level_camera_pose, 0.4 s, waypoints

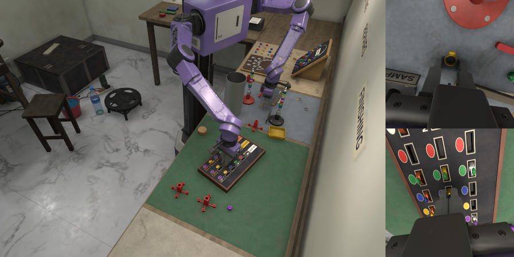R 138 886 692, 0 100 0, 73 0 -68, 5. L 402 910 1110, 0 100 0, 40 0 92, 30. Base. Camera 930, -1 70 71, 100 1 0
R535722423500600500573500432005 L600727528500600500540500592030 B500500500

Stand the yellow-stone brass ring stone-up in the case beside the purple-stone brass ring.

R535723423500600500573500432000 L600730528500600500540500592030
